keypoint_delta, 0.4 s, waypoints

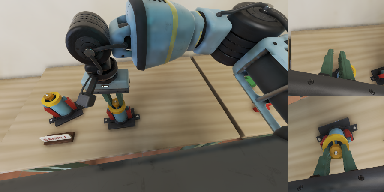R -96 307 201, 1 100 0, -100 1 -4, 24. L -418 188 234, 24 55 80, 96 0 -29, 13. Base. Head -8 54. Camera 445, 0 81 59, 100 0 0

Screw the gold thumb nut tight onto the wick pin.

R500501499478500472524500529 L500500500 B500500500 E500500
